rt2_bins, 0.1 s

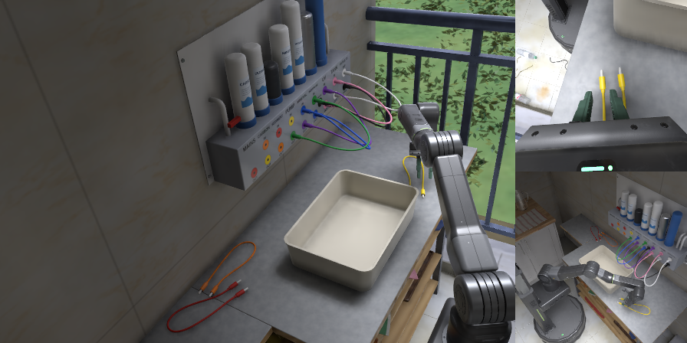R 393 -570 865, -16 41 -90, 94 35 -1, 28. Base. Camera -32 890 1992, 52 -63 -58, -82 -55 -13

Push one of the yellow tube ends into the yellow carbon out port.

0 128 133 119 127 127 127 189 128 128 128
